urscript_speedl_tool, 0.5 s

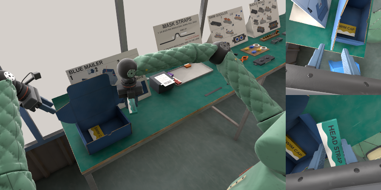R -81 643 692, 1 100 0, 98 -1 22, 36. L -413 554 594, 43 86 28, 54 0 -84, 40. Base. Camera 782, -3 64 77, 100 4 0

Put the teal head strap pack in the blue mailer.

speedl(in_tool([-0.033, -0.203, 0.027, 0.00, 0.00, -0.58]), a=5) # right
rq_move(195) # right
speedl(in_tool([0.000, 0.000, 0.000, 0.00, 0.00, 0.00]), a=5) # left
rq_move(162) # left
set_base([0.000, 0.000, 0.000])
